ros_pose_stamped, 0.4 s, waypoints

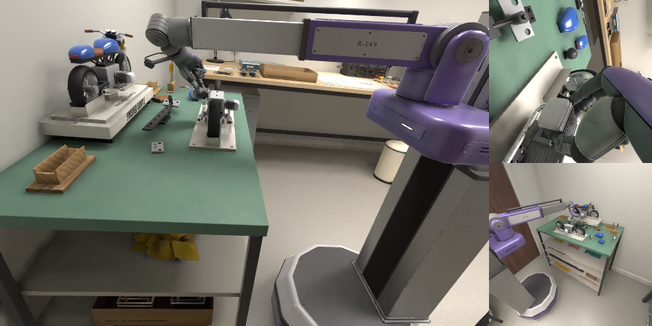R 675 -257 982, -58 5 -82, -3 -100 -4, 28, tips 15 25 122, 23 68 123, 6 68 123, -8 28 64, -17 31 56. Base. Camera 603 656 1201, -11 -87 -48, -99 7 11
pose: {position: {x: 0.6749, y: -0.2573, z: 0.9819}, orientation: {x: -0.953, y: 0.008, z: 0.302, w: 0.022}}
gripper: {position: 0.0285}
thumb: {thumb_x: 0.0151, thumb_y: 0.0246, thumb_z: 0.1218}
index: {index_x: 0.0233, index_y: 0.0684, index_z: 0.1225}
middle: {middle_x: 0.0061, middle_y: 0.0677, middle_z: 0.1231}
ring: {ring_x: -0.0075, ring_y: 0.0284, ring_z: 0.0643}
little: {little_x: -0.0165, little_y: 0.0307, little_z: 0.0564}
base: {forward: 0.0000, left: 0.0000, turn_left: 0.000}

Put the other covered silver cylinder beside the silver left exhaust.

pose: {position: {x: 0.6724, y: -0.2534, z: 0.9843}, orientation: {x: -0.943, y: 0.020, z: 0.331, w: -0.030}}
gripper: {position: 0.0137}
thumb: {thumb_x: 0.0181, thumb_y: 0.0523, thumb_z: 0.1118}
index: {index_x: 0.0219, index_y: 0.0572, index_z: 0.1205}
middle: {middle_x: 0.0055, middle_y: 0.0522, middle_z: 0.1173}
ring: {ring_x: -0.0077, ring_y: 0.0285, ring_z: 0.0627}
little: {little_x: -0.0158, little_y: 0.0309, little_z: 0.0572}
base: {forward: 0.0001, left: -0.0001, turn_left: 0.000}
